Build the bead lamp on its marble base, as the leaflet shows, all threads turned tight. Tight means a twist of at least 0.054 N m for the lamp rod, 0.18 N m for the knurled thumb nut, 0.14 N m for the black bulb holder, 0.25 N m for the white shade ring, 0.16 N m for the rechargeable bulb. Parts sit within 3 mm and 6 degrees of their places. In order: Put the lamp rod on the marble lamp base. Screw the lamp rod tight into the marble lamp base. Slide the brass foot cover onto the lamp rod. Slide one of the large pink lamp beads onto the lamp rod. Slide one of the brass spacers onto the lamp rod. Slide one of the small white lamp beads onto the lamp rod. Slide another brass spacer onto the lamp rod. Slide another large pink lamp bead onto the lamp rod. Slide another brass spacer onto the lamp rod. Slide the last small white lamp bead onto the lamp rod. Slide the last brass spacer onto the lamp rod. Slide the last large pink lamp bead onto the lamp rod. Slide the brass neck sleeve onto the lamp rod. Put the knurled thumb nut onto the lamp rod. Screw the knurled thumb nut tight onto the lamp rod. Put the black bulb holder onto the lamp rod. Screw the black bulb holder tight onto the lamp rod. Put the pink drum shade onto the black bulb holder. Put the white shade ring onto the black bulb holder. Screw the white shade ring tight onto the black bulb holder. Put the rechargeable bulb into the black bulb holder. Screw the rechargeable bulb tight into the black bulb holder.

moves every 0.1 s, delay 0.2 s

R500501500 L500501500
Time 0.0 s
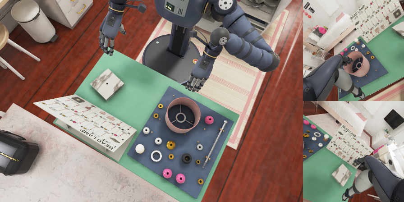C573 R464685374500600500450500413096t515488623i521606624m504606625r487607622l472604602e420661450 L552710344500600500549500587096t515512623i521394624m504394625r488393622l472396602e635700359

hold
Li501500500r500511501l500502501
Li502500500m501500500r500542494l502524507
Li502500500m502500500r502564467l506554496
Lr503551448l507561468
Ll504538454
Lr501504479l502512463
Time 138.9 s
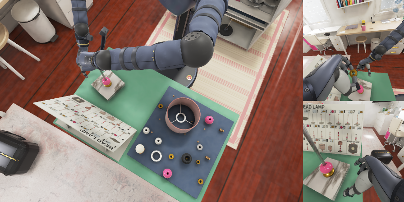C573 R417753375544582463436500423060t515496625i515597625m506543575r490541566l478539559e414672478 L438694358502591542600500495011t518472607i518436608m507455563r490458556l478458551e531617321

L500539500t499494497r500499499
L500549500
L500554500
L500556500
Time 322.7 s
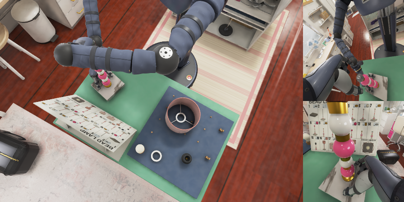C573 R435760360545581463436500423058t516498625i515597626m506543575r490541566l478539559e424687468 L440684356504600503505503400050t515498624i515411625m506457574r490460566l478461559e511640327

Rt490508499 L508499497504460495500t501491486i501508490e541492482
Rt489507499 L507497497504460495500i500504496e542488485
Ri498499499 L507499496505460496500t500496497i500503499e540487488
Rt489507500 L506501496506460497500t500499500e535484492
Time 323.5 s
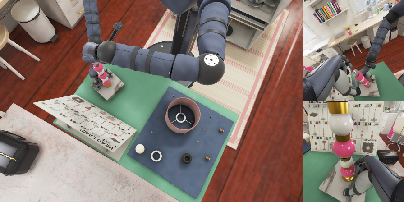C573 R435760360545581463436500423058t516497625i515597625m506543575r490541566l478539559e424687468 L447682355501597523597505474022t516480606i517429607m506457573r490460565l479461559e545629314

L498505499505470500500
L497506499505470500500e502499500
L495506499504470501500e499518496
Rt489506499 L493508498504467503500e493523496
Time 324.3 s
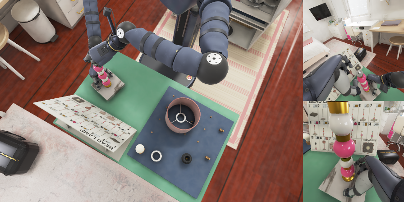C573 R435760360545581463436500423059t516497624i515597625m506543575r490541566l478539559e424688468 L444684356472593524579508561025t516481607i517426608m506456574r490460566l478461560e544629314

Rt490507500 L490511501505459504500e451506516
L490510501505460504500e452506519
L490510501505463504500e455507522
Ri499499501 L491509501504469503500
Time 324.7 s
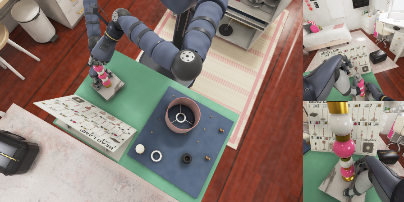C573 R435760360545581463436500423058t516497624i515597625m506543575r490541566l478539559e424687468 L440687356455589510531505595025t516481607i517426608m506456574r490460566l478461560e527634318

Rt489507500 L493507500503477501500
Rt489508500 L496509499502486500500
L498514499
L499519499
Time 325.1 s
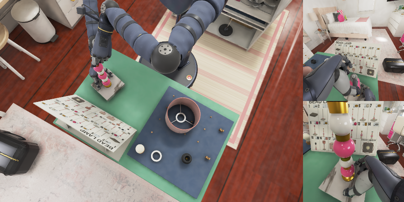C573 R435760360545581463436500423058t516497624i515597626m506543575r490541566l478539559e424688469 L437690357450587495491501600025t516481607i517426608m506456574r490460566l478461560e512638326

L498520498500500500500
Ri499499499 L498520498
Rt490509500 L498518498
L499513498
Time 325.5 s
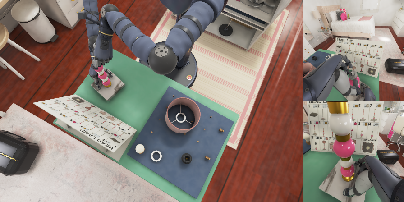C573 R435760360545581463436500423058t516498624i515597626m506543575r490541566l478539559e424688469 L437696357450587494488500599025t516481607i517426608m506456574r490460566l478461560e510642328

Rt489509501 L499507499
hold
Rt489509501 Lm500500501
Rt489509500
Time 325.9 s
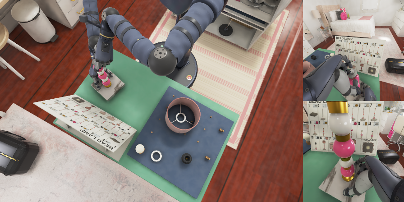C573 R435760360545581463436501423058t516498625i515598625m506543575r490541566l478539559e424688468 L437700357450586494488500599025t516481607i517426608m506457573r490460566l478461560e510644328

Ri498498501 Lm500500502
Rt489508500 Li500501500
Lt501496500i501505500m500500501
Rt489507499 L498505498
Li500505500
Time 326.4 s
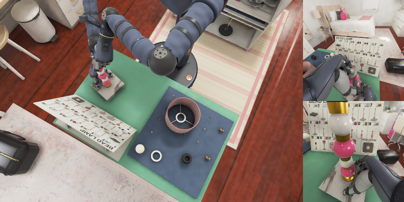C573 R435760360545581463436500423057t516498625i515598625m506543575r490541566l478539559e423687468 L437700357450586494488500599025t516481607i517426608m506457574r490460566l478461560e510644328

Rt489506499 Lt500498500i500505500
L499505499t500497500i500505500
Lt500497500i500500499
Rt489506500 Lt501497500i500499500
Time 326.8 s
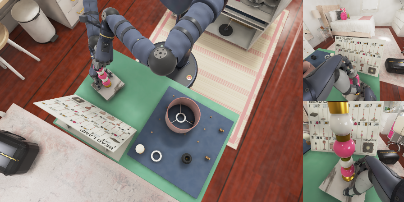C573 R435760360545581463436500423058t516498625i515597626m506543575r490541566l478539559e424688468 L437700357450586494488500599018t517477607i517432608m506457573r490460566l478461560e510645328

Lt501496500
Rt489505500 Lt500498498i501506498m500500501r500500499l501500499
Lt500492496i502512495m500500498r500500497l501500497
Rt489505499i499498499 L498505499500505500500t501486494i503517492m500500497e504494497
L499504499500512500500t501485494i503516492m500500497r500500497
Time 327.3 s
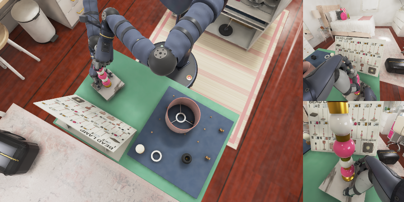C573 R435760360545581463436500423058t516497625i515597626m506543575r490541566l478539559e424688468 L437700356450586494488500599013t517473606i517433607m506457572r490460565l479461559e510645328

L499504499501517500500t501484493i503517492m500500497r500500497l500500498
L498504499501518500500m500500497l500500498
Ri499498501 L498503500500518500500t498483492i503516493m500500497r500500497l501500498
Rt489506500 L498503500500518500500m500500497r500500497l501499498e520492489
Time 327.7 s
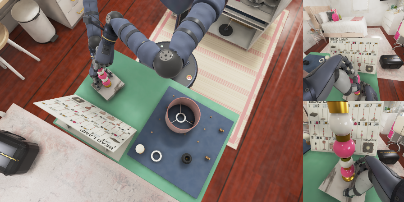C573 R435760360545581463436500423059t516497624i515597624m506543575r490541566l478539559e424687468 L437700356450586502505500600013t520474607i517434606m506456569r490460562l479460556e514643325

Rt489507500 L499502499500518500500
L500502499500519500500t498486494m500500497r500499497l500500498
Rt489508500 L501502499500514500500l500500498
hold
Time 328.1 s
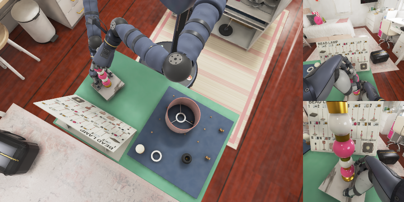C573 R435760360545581462436500423059t516497624i515597625m506543575r490541566l478539559e424688469 L436700357452586516534501594011t521471606i518435607m506456565r490460559l479460553e524641320

L502502498501502500500t497486493m500499499r499499499l500499499
Ri498499500
Rt488509500
Lt498487494i503514493r500499499l500499499
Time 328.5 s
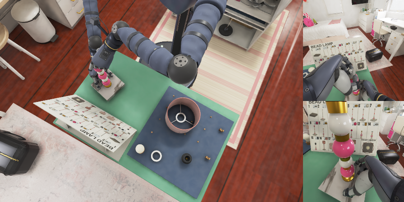C573 R435760360545581462436500423059t517497624i515597625m506543575r490541566l478539559e424688469 L436700358454586520540500592010t520470606i518436607m506456563r490459557l479459552e526641319

Lt498494497i501507497r500499500
Rt489509500i498499500 Lt500501500i499500500r500501500l500501500
Rt489510500 Lt500502500i499499500r500501501l500501501
Lt500503501i500498500
L502503497t499503499i500498499
Rt488510501 L502503497500499499500t499503499i500498499
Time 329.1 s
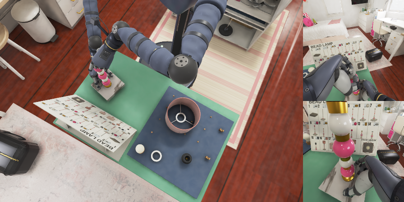C573 R435760360545581463436500423058t516497624i515597625m506543575r490541566l478539559e424688468 L436700358453586520540500592012t521472607i517433607m506455563r490459557l478459551e526641319

L501503497
L499502498500500500500
Lm500500501
Lt498500501m500501505r500501503l501502503
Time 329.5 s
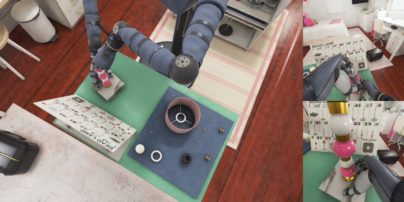C573 R435759360545581463436501423058t516498625i515598625m506543575r490541566l478539559e424687468 L437701357454587519539500592018t520476606i517431607m506455563r490459557l478459552e527641318

Rt489508500 Li500500501m500500506r500501506
Rt489508499 Lt498500500m500500506r500500504l501501505
Lm500500506r500501503
Rt489507499i499498501 Lt499501500m500501505r500500502l500500503
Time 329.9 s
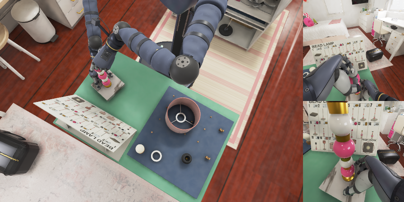C573 R435759360545581463436501423057t516498625i515598625m506543575r490541566l478539559e424687468 L437700357454586519539500592017t518476607i517431607m506456568r490460561l479461555e527641318

Lt499499500i500501500r500500504l500500503
Lt500495500i500505500m500500503r500499503
Rt489506499
Li499500500
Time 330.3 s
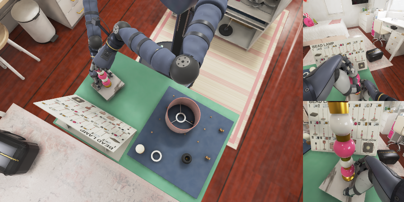C573 R435760360545581463436500423058t516498625i515598626m506543575r490541566l478539559e424687468 L437700357454586519539500592017t517476606i517431608m506457573r490460565l478461559e527641318

Lt500498499i501503498m500500501
Rt489506500i499498500 Lt500492497i502509496m500500498r500500497l500500498
Rt489505500 Lt501487494i503515493m500500497l501500497
Rt489506500 Lt501486494i502515493m500500497r500500497
Ri499498499 Lt501485494m500500497r500500497l501499497
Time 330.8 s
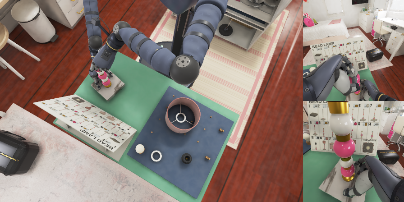C573 R435760360545581463436500423058t516497624i515597626m506543575r490541566l478539559e424688468 L437700357454586519539500592013t517473606i518433607m506457572r490460564l478461559e527641318

Ri499499499 L499503498500505500500i503515493m500500497r500500497
Rt489507500 L499503498500513500500m500500497r500500497l500500498
L499503498500518500500m500500497r500500497l500500498e518493494
L499502497501519500500
L499502497501519499500m500500497r500499497l500499498
